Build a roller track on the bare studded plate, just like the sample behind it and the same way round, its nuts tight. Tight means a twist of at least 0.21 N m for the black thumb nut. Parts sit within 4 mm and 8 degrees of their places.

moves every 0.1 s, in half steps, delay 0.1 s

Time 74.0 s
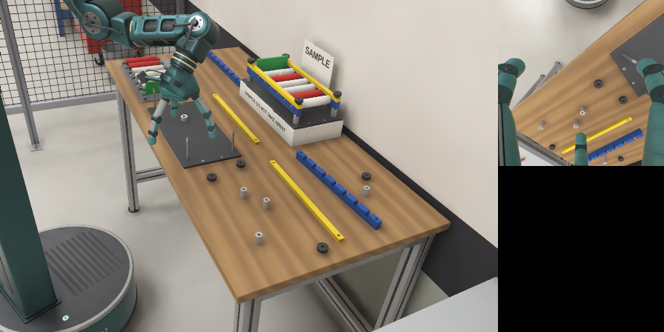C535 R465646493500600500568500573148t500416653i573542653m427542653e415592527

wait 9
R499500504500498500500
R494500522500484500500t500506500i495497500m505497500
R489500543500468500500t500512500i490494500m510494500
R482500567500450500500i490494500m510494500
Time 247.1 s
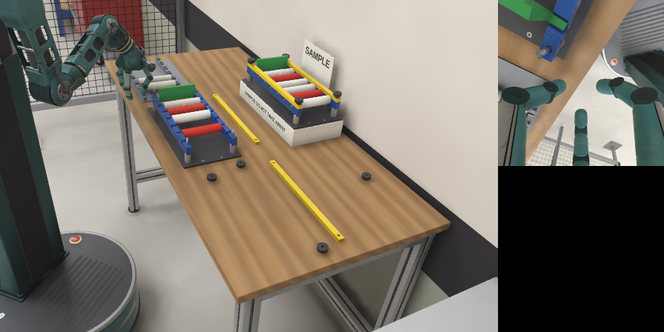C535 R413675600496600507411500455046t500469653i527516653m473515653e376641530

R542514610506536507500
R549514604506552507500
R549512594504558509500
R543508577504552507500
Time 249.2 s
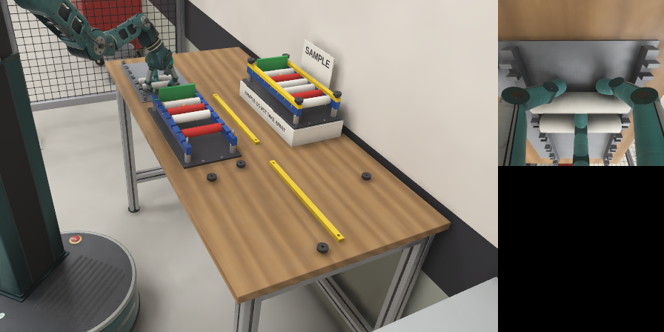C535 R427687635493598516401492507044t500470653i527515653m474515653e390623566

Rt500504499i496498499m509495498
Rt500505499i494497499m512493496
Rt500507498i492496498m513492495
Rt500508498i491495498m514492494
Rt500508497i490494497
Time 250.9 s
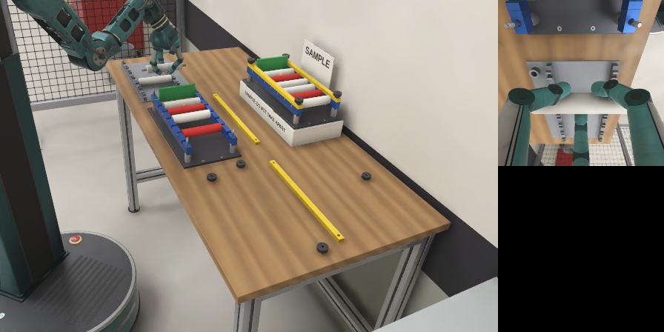C535 R437662617494599515400493507034t500476652i521512653m477513654e392627558

R556496392
R557496394496500499500
R557494394
R557494394496498499500
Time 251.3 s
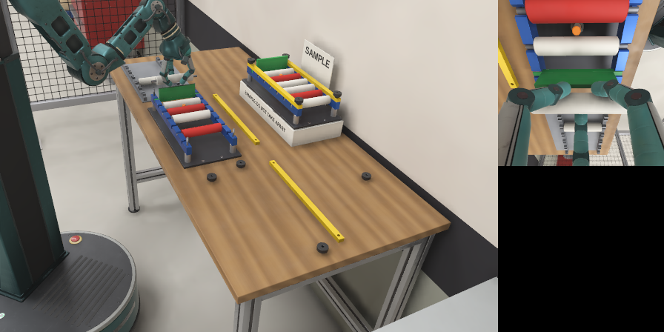C535 R449661594494599513400493507034t500476652i521512653m477513654e395633546

R555494394
R555496394496500499500
R555498396
R552512401496500499500
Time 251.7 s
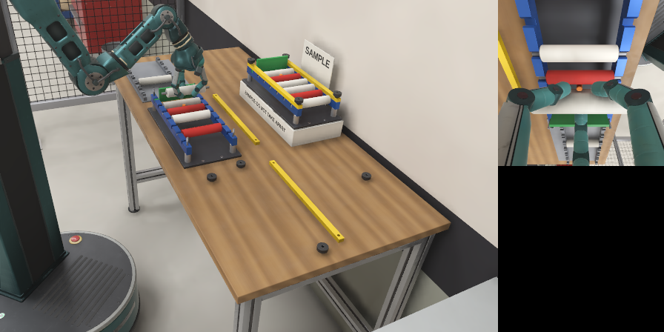C535 R461660571495599511400494506034t500476652i521512653m477513654e399635536

R548528410
R532542438498500498500
R518546468
R506530489
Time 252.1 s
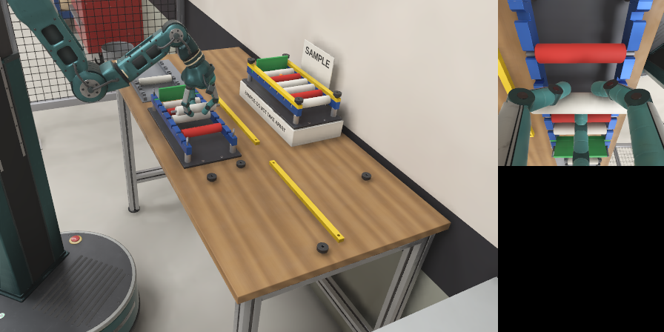C535 R470667555495599509400494506034t500476652i521512653m477513654e400636528

R500510498
R498500502500500498500
hold
R500502500
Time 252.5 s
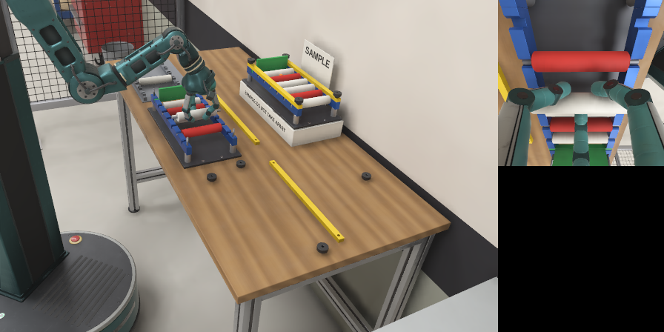C535 R470670554496600509400495506034t500476652i521512653m477513654e399636527

R500514498501504496500
R498528498503508493500
R498530498503506495500
R500522498
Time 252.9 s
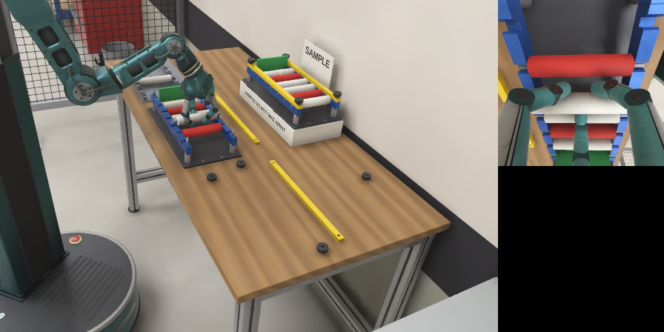C535 R470674554499599510400498510034t500476652i521512653m477513654e396637527

R500516500
R500510500
R500504500
Rt500497501i502501500m508496497
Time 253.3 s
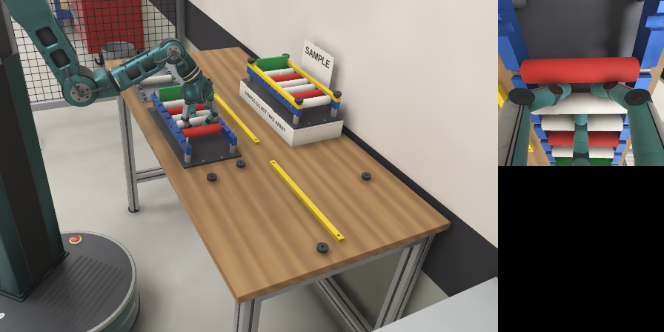C535 R470676554499599510401498510033t500476652i521512652m477513654e395638526

Rt500495501i503502500m511494495
Rt500494501i504502500m513492494
Ri504502500m514492494
Rt500499500
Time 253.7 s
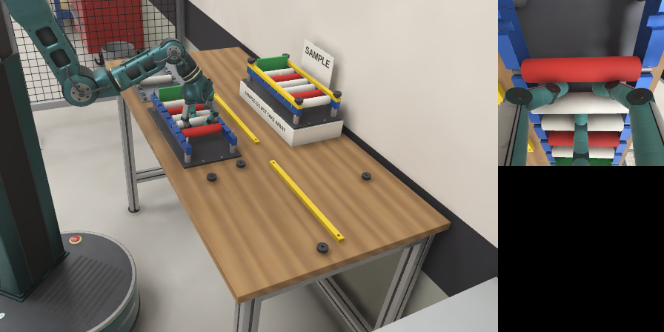C535 R470677554499599510400498510037t500471653i523513652m478513654e395638526

R499502496t500503500i502501501m514492494
hold
hold
hold
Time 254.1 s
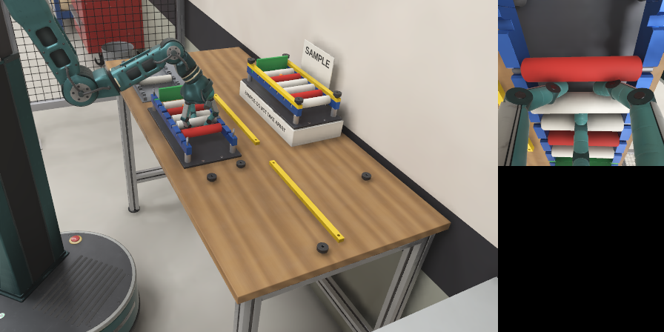C535 R470677554499599510400498509037t500472653i523514653m478513653e395638526

Ri499499500m502499499
Rt500501500i499500500m501500500
R500500498t500499500i501501500m499500500
Rt500497500i502501500
R500498500t500496500i504502500m500500499
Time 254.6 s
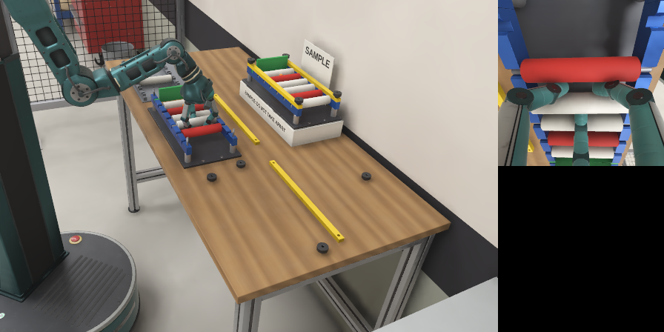C535 R470677554499599510401498510038t500473653i522513652m476514654e395638526

R500494498t500496500i504503500m499500499
R500474498t500497500i506503500m498501499
R500448502i505503500
R495424513i501501500m497502500
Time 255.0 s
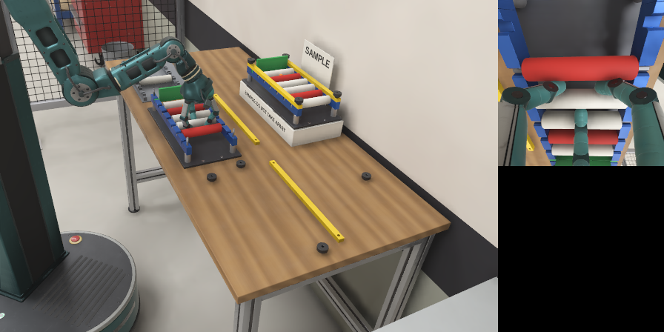C535 R470674554499599510401498510044t500468653i526515652m475514653e395638526

R486414530t500501499i499499500m498501499
R468436562500498502500m500500499
R452468592t500502499
R445494606501500504500
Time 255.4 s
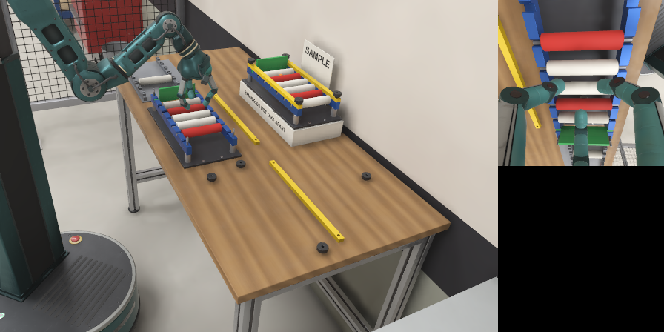C535 R467659561499599511400498510047t500468653i527516652m473516652e399636531

R446506608503500503500
R446512608503498503500
R446514608503498503500
R447512606
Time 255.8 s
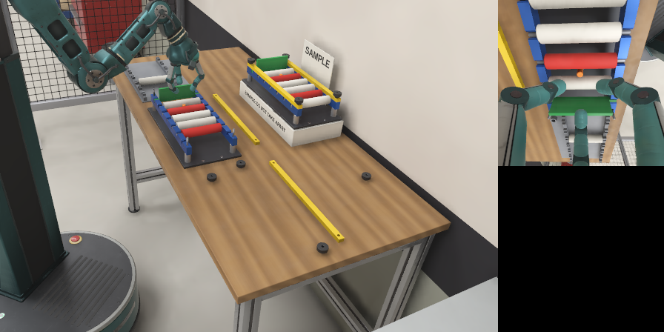C535 R455659584497599511400496509045t500469652i527515652m473515652e397634540

R445512606502498502500
R445512606505498503500
R445512606
R445512606
